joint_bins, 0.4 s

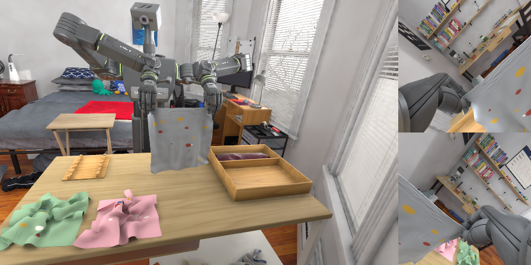R joints 122 18 -112 118 59 -81 109, 503 -6 290, 28 -5 -96, 96 -6 28, 0, tips 14 41 103, 19 46 107, 4 37 103, -11 38 102, -24 40 92. L joints 128 64 -121 133 51 -66 79, 502 222 290, 27 4 -96, -96 0 -27, 0, tips 11 -38 104, 19 -41 105, 3 -39 105, -11 -38 102, -23 -40 92. Torso joints 726. Base. Camera 1227 -29 499, -89 26 -37, 25 96 8

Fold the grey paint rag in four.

128 128 128 128 128 128 128 0 128 128 128 128 128 128 128 128 128 128 128 128 128 128 128 128 128 128 128 128 128 128 0 128 128 128 128 128 128 128 128 128 128 128 128 128 128 128 128 128 128 128
